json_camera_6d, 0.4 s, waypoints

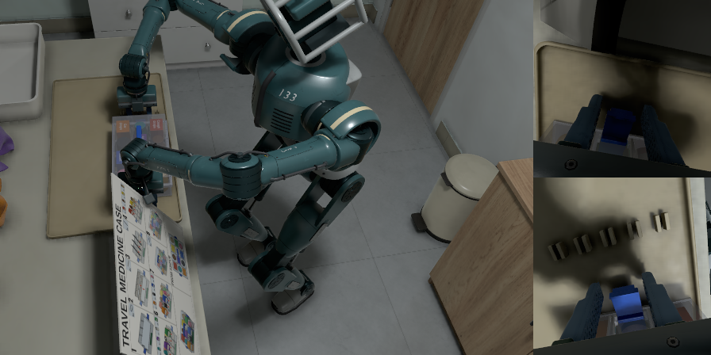R -390 -179 1620, -9 63 77, 98 -8 18, 44. L -331 74 1420, -9 63 77, -98 8 -19, 44. Base. Camera 2008, 9 -63 -77
{"right": {"position": [-0.390, -0.179, 1.620], "rotation": [-0.177, -0.775, 0.606, 0.980, -0.082, 0.181], "gripper": 0.044}, "left": {"position": [-0.331, 0.074, 1.420], "rotation": [0.183, 0.772, -0.609, -0.979, 0.084, -0.188], "gripper": 0.044}, "base": [0.000, 0.000, 0.000]}

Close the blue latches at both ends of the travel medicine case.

{"right": {"position": [-0.389, -0.179, 1.620], "rotation": [-0.177, -0.776, 0.605, 0.980, -0.082, 0.181], "gripper": 0.028}, "left": {"position": [-0.331, 0.074, 1.420], "rotation": [0.183, 0.772, -0.609, -0.979, 0.083, -0.188], "gripper": 0.029}, "base": [0.000, 0.000, 0.000]}
